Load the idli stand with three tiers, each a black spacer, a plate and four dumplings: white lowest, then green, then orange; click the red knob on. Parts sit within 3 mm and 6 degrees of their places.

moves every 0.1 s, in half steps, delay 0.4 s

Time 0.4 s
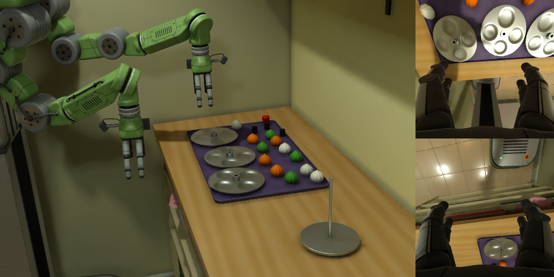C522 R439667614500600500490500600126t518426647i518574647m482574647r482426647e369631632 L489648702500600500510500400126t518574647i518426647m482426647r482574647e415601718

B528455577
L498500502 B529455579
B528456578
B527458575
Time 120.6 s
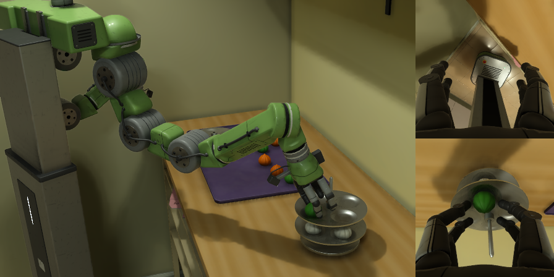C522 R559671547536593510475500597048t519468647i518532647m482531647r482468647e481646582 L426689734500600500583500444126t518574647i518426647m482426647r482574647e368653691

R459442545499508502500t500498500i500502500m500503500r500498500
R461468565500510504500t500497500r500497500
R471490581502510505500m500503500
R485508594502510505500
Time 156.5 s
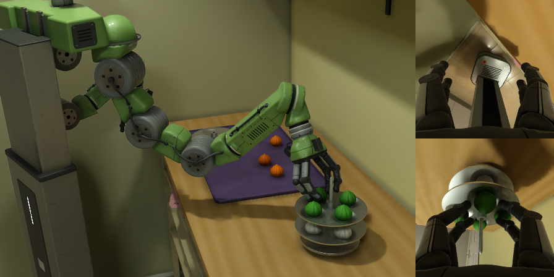C522 R564670561527587460583500556048t519469647i518533647m482530646r482470646e486659603 L426689734500600500583500444126t518574647i518426647m482426647r482574647e368653691

R496464505
R495444520
R494438541501498498500t500503500i500496499m500497500r500502500
R491450571501490498500t500505500i500494499m500495500r500505500
R489470594502482496500t500505500
R488488607503478495500t500505500i500495500m500495500r500505500
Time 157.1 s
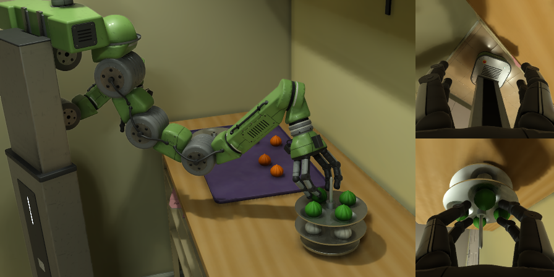C522 R564667561527587460583500556048t519468647i518533647m482532647r482468646e487658603 L426689734500600500583500444126t518574647i518426647m482426647r482574647e368653691

R488498611503476495500t500504500i500496500m500495500r500504500
R488506611503476495500t500501500i500499500m500499500r500501500
R488508611503474495500t500504499i500495499m500495499r500505499
R488510611501474494500t500501500i500499500m500499500r500502500
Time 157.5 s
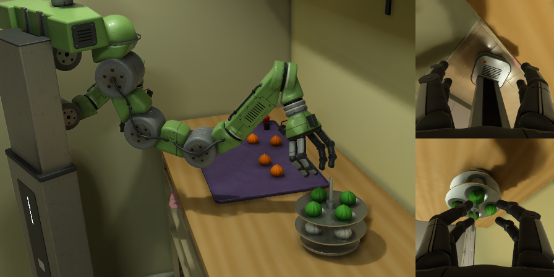C522 R563658574531587462579498561039t519473647i518528646m482528647r482472646e487655608 L426689734500600500583500444126t518574647i518426647m482426647r482574647e368653691

R488508611501474494500t500503500i500498500m500497500r500503500
R488508611501474494500t500503499i500496499m500496499r500504499
R488508611503474495500t500499500i500500501m500501500r500500501
R488508611501474494500
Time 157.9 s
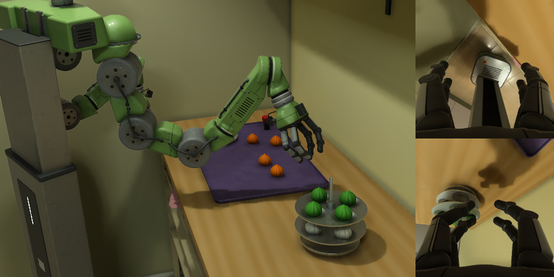C522 R561658597541586469567494574032t519476647i518525646m482524646r482475646e481659617 L426689735500600500583500444126t518574647i518426647m482426647r482574647e368653691

R488510611501476494500m500502501r500498501
R488508611501476494500
R488508611501474494500
R489508609499474493500
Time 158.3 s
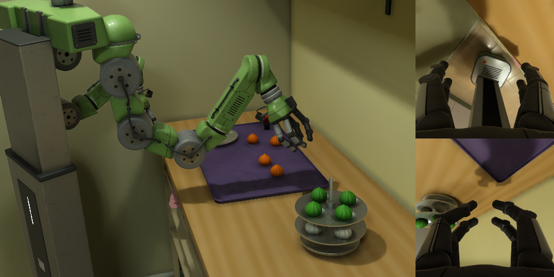C522 R559660621550584478552492585026t519479646i518521646m482521646r482479646e476663625 L426689735500600500583500444126t518574647i518426647m482426647r482574647e368653691

R487508609499474493500
R486508610500474491500
R486508610500474491500
R489506609499474493500
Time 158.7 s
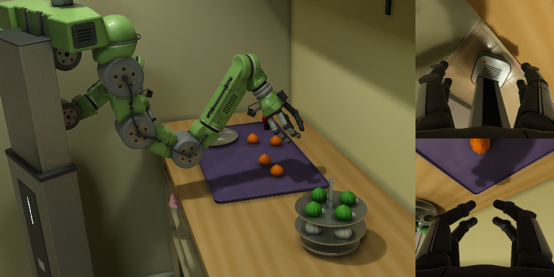C522 R557662644556581487536490593030t519477646i518523647m482523647r482477647e472666632 L426689735500600500583500444126t518574647i518426647m482426647r482574647e368653691

R489506609499476493500
R488508611499476493500
R487510609499474493500
R487508609498474490500
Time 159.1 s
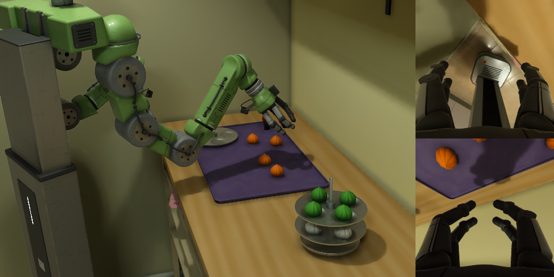C522 R555664667562578496518490598030t519477646i518523647m482523647r482477647e469668639 L426689735500600500583500444126t518574647i518426647m482426647r482574647e368653691

R487508609498474490500
R487508609498474490500
R487508609497474492500
R487508609497474492500
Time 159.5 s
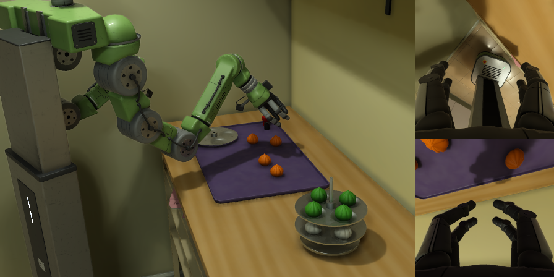C522 R553666691566575506501492600030t519477646i518523647m482523647r482477647e467668647 L426689735500600500583500444126t518574647i518426647m482426647r482574647e368653691

R489510609497476492500
R488514607498476490500
R488520605498476490500
R488530596498482495500
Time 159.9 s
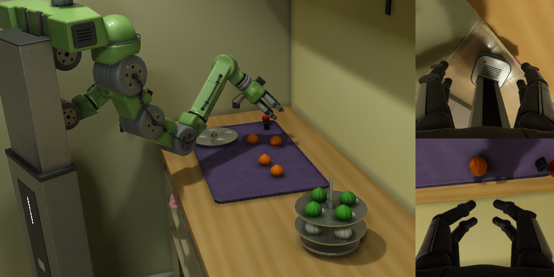C522 R551668714568571516483495598030t519477646i518523647m482523647r482477647e466666655 L426689735500600500583500444126t518574647i518426647m482426647r482574647e368653691

R492536583499488497500
R495538553
R498534523501498498500
R500520504
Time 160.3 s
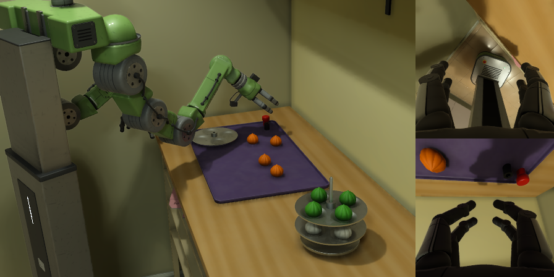C522 R548671737569568526466499594030t519477646i518523647m482523647r482477647e466662663 L426689735500600500583500444126t518574647i518426647m482426647r482574647e368653691

hold
hold
hold
hold
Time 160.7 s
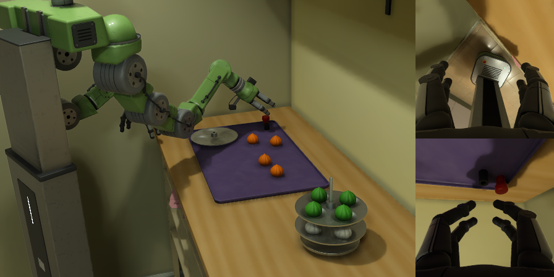C522 R547679750569567528462500592030t519477646i518523647m482523647r482477647e465659668 L426689735500600500583500444126t518574647i518426647m482426647r482574647e368653691

hold
R500498496
R503498495
hold
hold
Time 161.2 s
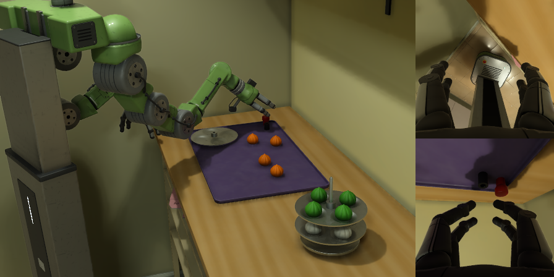C522 R547680750569567529461500592030t519477646i518523647m482523647r482477647e465659668 L425689735500600500583500444126t518574647i518426647m482426647r482574647e368653691

hold
R499510497
R500524496500498500500
R500538496
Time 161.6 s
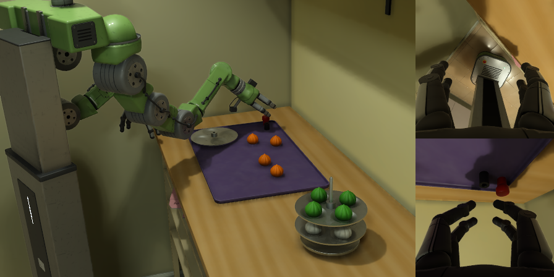C522 R548680749569567529461500592030t519477646i518523647m482523647r482477647e465659668 L425689735500600500583500444126t518574647i518426647m482426647r482574647e368653691

R500540496
R501536498
R503526499
R504516502
R504514500
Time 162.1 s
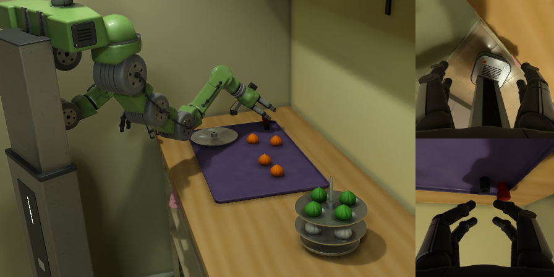C522 R548684749568567529461500592030t519477646i518523647m482523647r482477647e465660667 L425689735500600500583500444126t518574647i518426647m482426647r482574647e368653691

R504508500
hold
hold
hold
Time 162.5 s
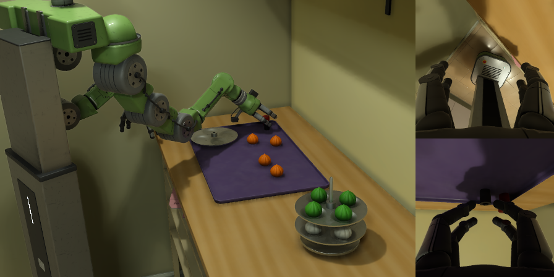C522 R548690749568567529461500592030t519477646i518523647m482523647r482477647e465661666 L426689735500600500583500444126t518574647i518426647m482426647r482574647e368653691

hold
R496498498t500502500i500498500m500499500r500502500
R496498500t500503499i500494498m500494498r500506498
Rt500502500i500497500m500497500r500502500
Rt500504500i500495500m500495500r500505500
Rm500497501
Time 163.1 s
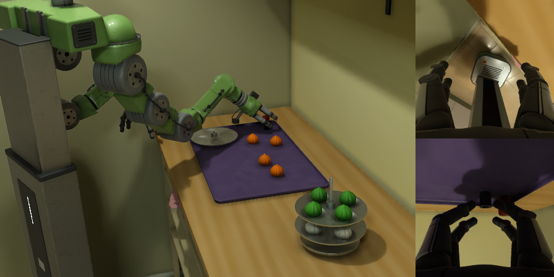C522 R549692750568567529461500592030t519477646i518523647m482523647r482477647e465661667 L425689735500600500583500444126t518574647i518426647m482426647r482574647e368653691

Rt500504500i500495500m500496500r500504500
Rt500504500i500495500m500495500r500505500
Rt500504500
Rt500502499i500495498m500496499r500504499
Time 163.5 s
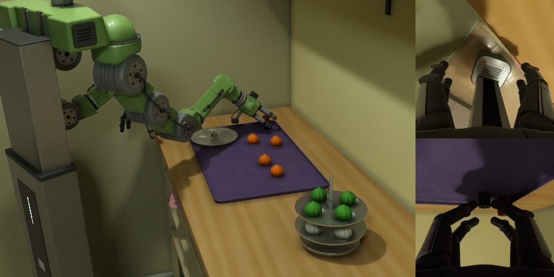C522 R549692750568567529461500592022t519481646i518519647m482518646r482481646e465661667 L425689735500600500583500444126t518574647i518426647m482426647r482574647e368653691

Rt500506497i500489495m500492496r500508496
Rt500509496i500484493m500488494r500512494
R499496497t500510496i500486494
R499482497t500511496i500485494m500493497
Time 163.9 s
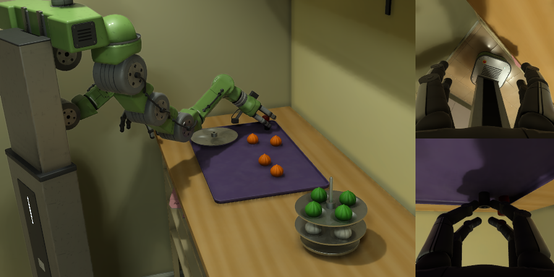C522 R549691750568567529461500592017t519483647i518516647m482513647r482486646e465661667 L425689735500600500583500444126t518574647i518426647m482426647r482574647e368653691

R503464495m500494498
R504442482
R503428466
R504428444500504500500
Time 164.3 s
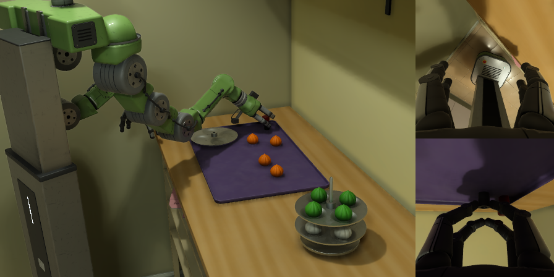C522 R549691750568567529461500592015t519484646i518515646m482506643r482494643e465661667 L426689735500600500583500444126t518574647i518426647m482426647r482574647e368653691

R509438425500508500500
R511452406500512500500
R511462397500514500500
R512470389498516499500
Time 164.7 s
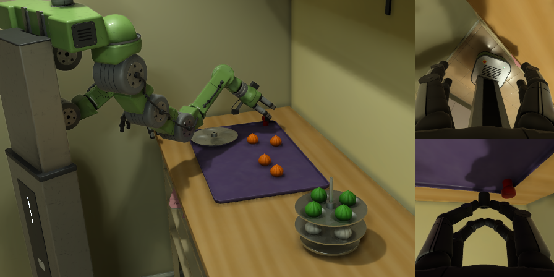C522 R549679746568567529461500592015t519484646i518515646m482506643r482494643e466661666 L426689735500600500583500444126t518574647i518426647m482426647r482574647e368653691

R511474386498518499500
R511478386499518502500
R511478386499518502500
R511480386500518500500
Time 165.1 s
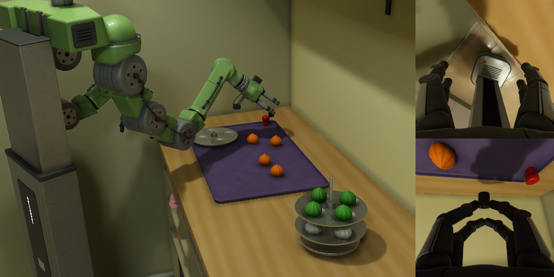C522 R551670727571566524468499595015t519484646i518515646m482506643r482494643e466664659 L426689735500600500583500444126t518574647i518426647m482426647r482574647e368653691

R511480386498518499500
R511480386498518499500
R511478386500518500500
R511480386499518502500
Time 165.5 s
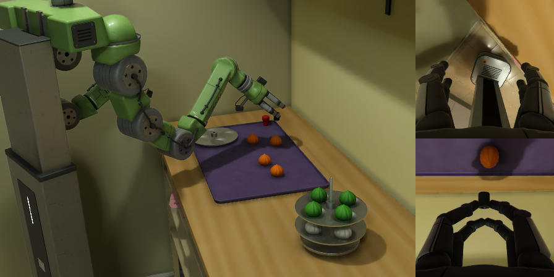C522 R554665703573567516479499598015t519484646i518515646m482506643r482494643e465668650 L426689735500600500583500444126t518574647i518426647m482426647r482574647e368653691

R511480386499518502500
R511480386498518499500
R510478388498518499500
R509478387500518500500
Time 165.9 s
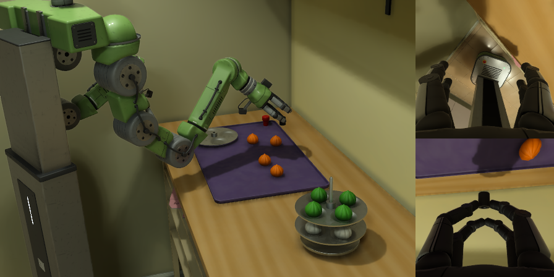C522 R556661680574567508491499600015t519484646i518515646m482506643r482494643e464671642 L426689735500600500583500444126t518574647i518426647m482426647r482574647e368653691

R510478388500518500500
R510480390500518500500
R510478390500518500500
R510478388497518501500
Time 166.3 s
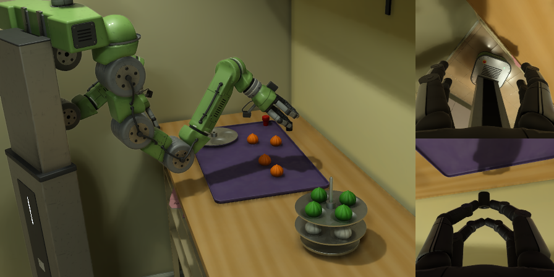C522 R559657657575567498503500600015t519484646i518515646m482506643r482494643e465671634 L426689735500600500583500444126t518574647i518426647m482426647r482574647e368653691

R510478390497516501500
R510478390498516499500
R508478389500518500500
R508478389500518500500
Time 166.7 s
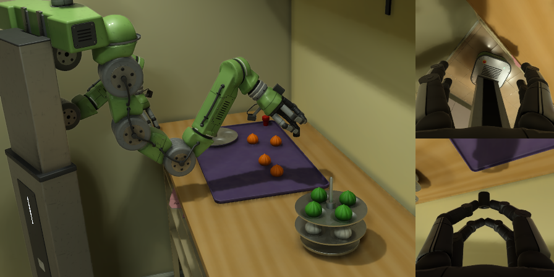C522 R561653634574567490514499599015t519484646i518515646m482506643r482494643e467670628 L426689735500600500583500444126t518574647i518426647m482426647r482574647e368653691

R510478390500518500500
R510480390498518499500
R510478390498516499500
R508482389500516500500
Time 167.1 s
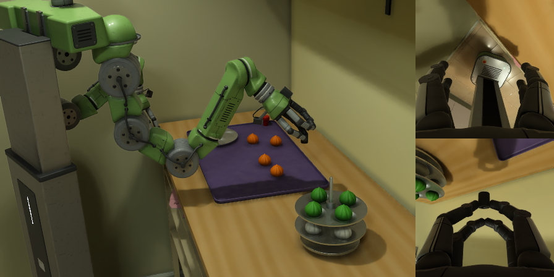C522 R563649611572567481526500597015t519484646i518515646m482506643r482494643e471668621 L426689735500600500583500444126t518574647i518426647m482426647r482574647e368653691

R508484389500516500500
R509486387498512499500
R508490389498508499500
R508492393
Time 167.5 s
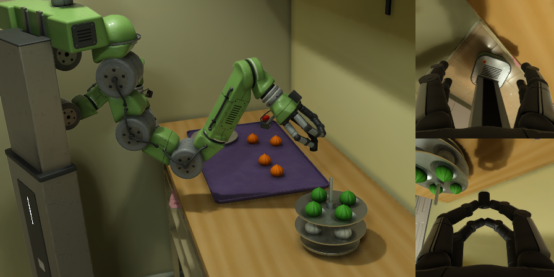C522 R566645588569567473537500593015t519484646i518515646m482506643r482494643e476665612 L426689735500600500583500444126t518574647i518426647m482426647r482574647e368653691

R505496403
R503498427
R500500452
R499498478
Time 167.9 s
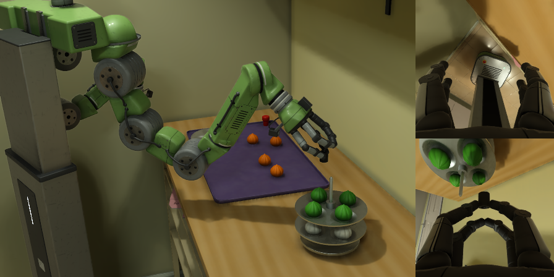C522 R568643565567567468544500590015t519484646i518515646m482506643r482494643e481661602 L426689734500600500583500444126t518574647i518426647m482426647r482574647e368653691

hold
hold
hold
hold
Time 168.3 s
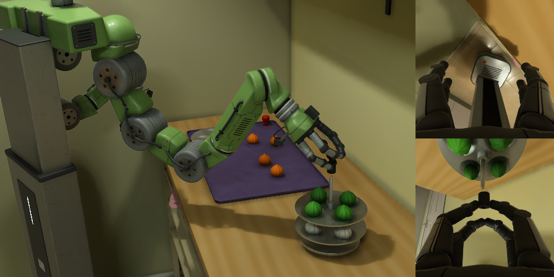C522 R569643550567567468544500590015t519484646i518515646m482506643r482494643e482659594 L426689734500600500583500444126t518574647i518426647m482426647r482574647e368653691

hold
R495496502
R494496504
hold
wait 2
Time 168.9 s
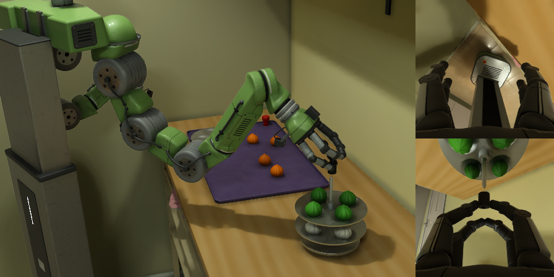C522 R570643550567567467544500590015t519484646i518515646m482506643r482494643e482659593 L426689734500600500583500444126t518574647i518426647m482426647r482574647e368653691

R497508501
R499518502
R499520502
R498516499
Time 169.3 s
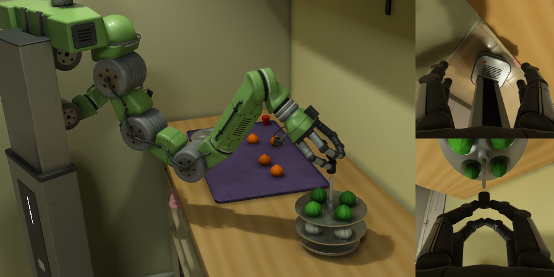C522 R569643551567567467544500590015t519484646i518515646m482506643r482494643e482659593 L426689734500600500583500444126t518574647i518426647m482426647r482574647e368653691

R496516500
R496520500
R497534501
R497548501
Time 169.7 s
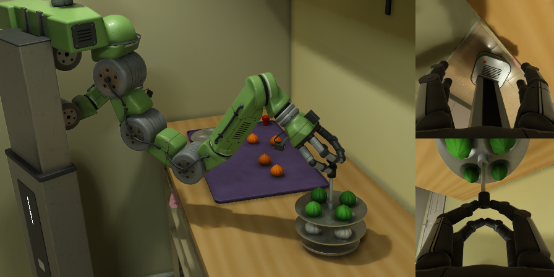C522 R570646551567567467544500590015t519484646i518515646m482506643r482494643e481660594 L426689734500600500583500444126t518574647i518426647m482426647r482574647e368653691

R497556501
R497554501i500486495
R497540501
R497524501t500508497i500489496m500496498r500504498
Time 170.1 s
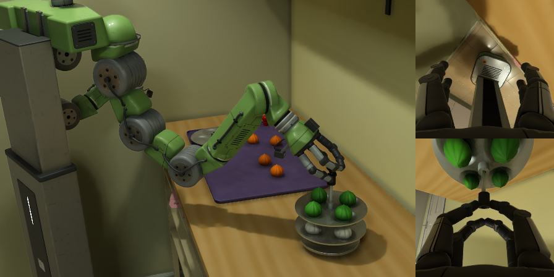C522 R569653551567567467544500590015t519484646i518515646m482506643r482494643e478663595 L426689734500600500583500444126t518574647i518426647m482426647r482574647e368653691

R497510501t500503500i500496499m500499500r500501500
Rt500499500i500501500m500501500r500499500
Rt500499500m500501500r500499500
Rt500498500i500502500m500502500r500498500
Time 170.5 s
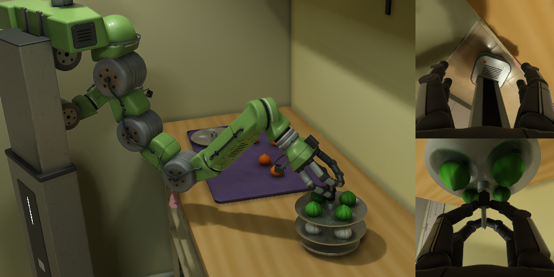C522 R569663551567567467544500590015t519484646i518515646m482506643r482494643e474668598 L426689734500600500583500444126t518574647i518426647m482426647r482574647e368653691

Rt500498500i500502500m500503500r500498500
Rt500494500i500506500m500508501r500492501
Ri500506500m500512502r500489502
Rt500497500m500512503r500489503
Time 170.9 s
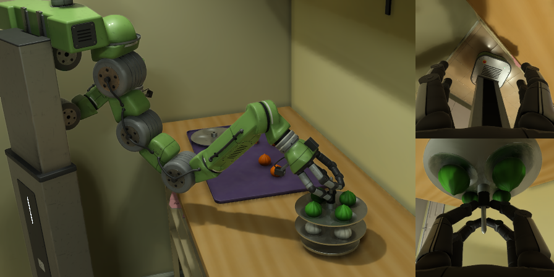C522 R569664551567567467544500590018t519482646i518516647m482507643r482492643e473669598 L426689734500600500583500444126t518574647i518426647m482426647r482574647e368653691

Rm500509502r500492502
Rr500495501
Rr500497501
hold
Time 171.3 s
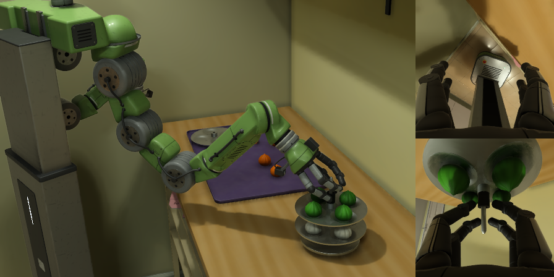C522 R570664551567567467544500590029t519476647i518522647m482516645r482484644e473669598 L426689734500600500583500444126t518574647i518426647m482426647r482574647e368653691

Rm500501501
Rm500501500
R496496500m500501500
R495480502
R489464504
R468450516500498500500
R447448528501494503500
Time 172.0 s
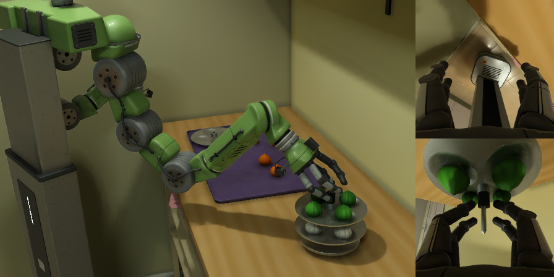C522 R570664551567567467544500590030t519476647i518523647m482523647r482477647e473669598 L426689734500600500583500444126t518574647i518426647m482426647r482574647e368653691

R436460547499492506500
R436476565501492507500t500499500i500502500m500502500r500498500
R442492586500492509500
R450502598500492509500
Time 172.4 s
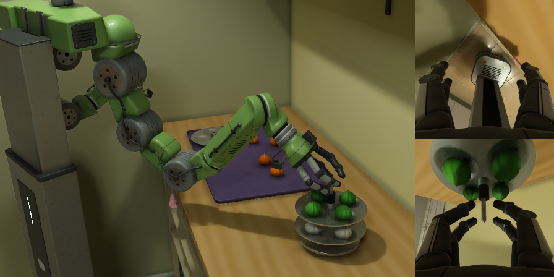C522 R567658552567567468543500590030t519476647i518523647m482523646r482477647e474667598 L426689734500600500583500444126t518574647i518426647m482426647r482574647e368653691

R456508608500490509500t500499500
R459510611500490509500
R460510614502490510500
R462512615502490510500
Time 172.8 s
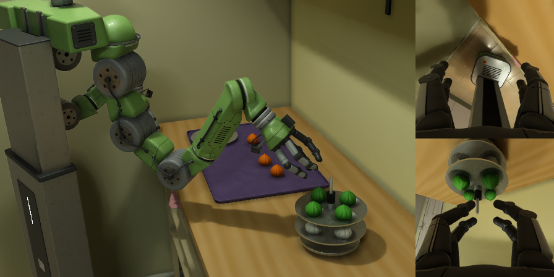C522 R555652565566570471538502592032t519476647i518524647m482525646r482476647e469668602 L426689734500600500583500444126t518574647i518426647m482426647r482574647e368653691

R462512615502490510500
R462514615502490510500
R462512615502490510500
R463512613502490510500
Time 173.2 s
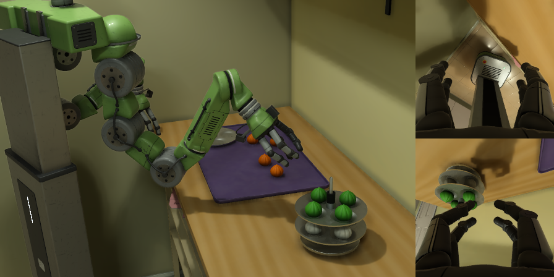C522 R546654587563573475532504595034t519475647i518525647m482525646r482475647e462670611 L426689735500600500583500444126t518574647i518426647m482426647r482574647e368653691

R463512613502490510500
R461514612502490510500
R461512612503490508500
R463512613503490508500
